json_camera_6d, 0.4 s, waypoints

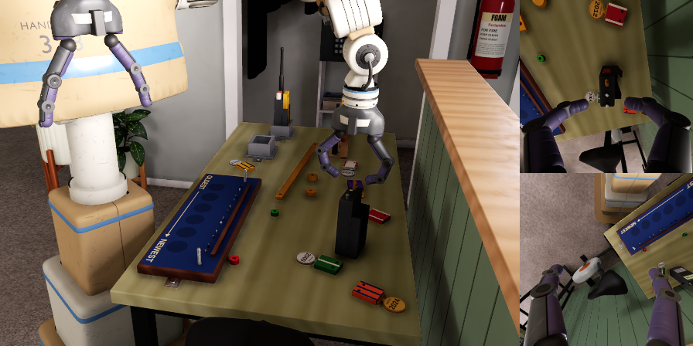R -228 -95 683, -1 91 41, 76 -27 60, 126, tips 0 -74 146, 0 74 147. L 170 14 894, -1 91 42, 89 20 -40, 48, tips 0 33 131, 0 -32 131. Base. Camera 533, 1 -91 -42
{"right": {"position": [-0.228, -0.095, 0.683], "rotation": [-0.655, -0.318, 0.686, 0.756, -0.267, 0.598], "gripper": 0.126, "thumb": [0.000, -0.074, 0.146], "index": [0.000, 0.074, 0.147]}, "left": {"position": [0.170, 0.014, 0.894], "rotation": [0.448, -0.372, 0.813, 0.894, 0.197, -0.402], "gripper": 0.048, "thumb": [0.000, 0.033, 0.131], "index": [0.000, -0.032, 0.131]}, "base": [0.000, 0.000, 0.000]}

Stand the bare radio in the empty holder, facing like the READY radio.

{"right": {"position": [-0.228, -0.094, 0.683], "rotation": [-0.655, -0.318, 0.686, 0.756, -0.267, 0.598], "gripper": 0.126, "thumb": [0.000, -0.074, 0.146], "index": [0.000, 0.074, 0.147]}, "left": {"position": [0.170, 0.059, 0.915], "rotation": [0.449, -0.371, 0.813, 0.894, 0.196, -0.404], "gripper": 0.048, "thumb": [0.000, 0.032, 0.131], "index": [0.000, -0.032, 0.131]}, "base": [0.000, 0.000, 0.000]}
